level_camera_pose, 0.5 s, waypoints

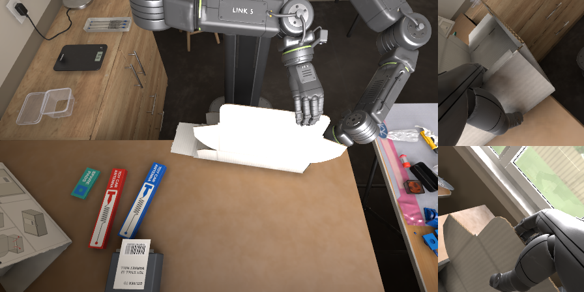R 191 459 323, 7 97 -23, 26 -24 -93, 49, tips 13 9 105, 18 71 106, 4 70 105, -11 71 102, -23 72 92. L 266 711 350, -1 100 -1, 99 1 -16, 6, tips 12 -31 104, 18 -49 105, 4 -50 103, -11 -51 101, -24 -51 91. Base. Camera 1560, -3 89 46, 100 3 0
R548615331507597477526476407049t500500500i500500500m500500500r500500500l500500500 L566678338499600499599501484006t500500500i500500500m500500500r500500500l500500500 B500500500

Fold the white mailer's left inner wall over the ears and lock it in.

R543606327507597477528476407055t500497500i500503499m500504500r500503500l500504500 L566678338500600500599500484000t503481492i499510496m500504499r500501500l501501499
